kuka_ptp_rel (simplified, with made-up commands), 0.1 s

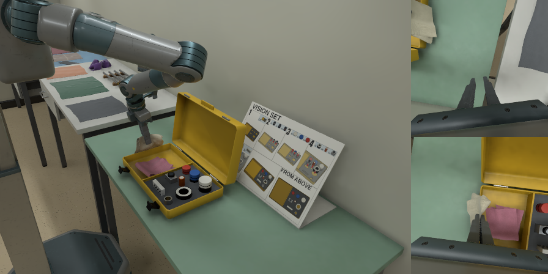R joints 75 36 -124 130 -144 68 -67, 413 -154 92, 20 7 -98, -3 -100 -8, 3. L joints 72 30 -91 98 73 -82 -93, 587 126 167, 0 0 -100, -31 95 0, 24. Torso joints 911. Base. Camera -88 -1262 743, 52 72 -47, 81 -58 1

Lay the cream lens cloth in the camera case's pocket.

R: PTP_REL {A1 -0.90, A2 2.27, A3 0.55, A4 -0.14, A5 -0.74, A6 -1.89, A7 -1.83}
R: GRIP(0.0)
